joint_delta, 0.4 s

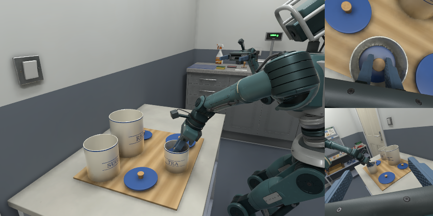R joints 38 24 -2 121 -78 78 -18, 401 -85 375, 11 99 -7, 99 -12 -6, 110. L joints 40 113 -68 133 -126 48 79, 316 486 87, 40 26 -88, 57 -82 2, 22. Torso joints 363. Base. Camera -101 1012 505, 64 -69 -35, -73 -68 0

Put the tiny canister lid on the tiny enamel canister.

R501500499500499500501500 L499498496497496497502514 B500500500
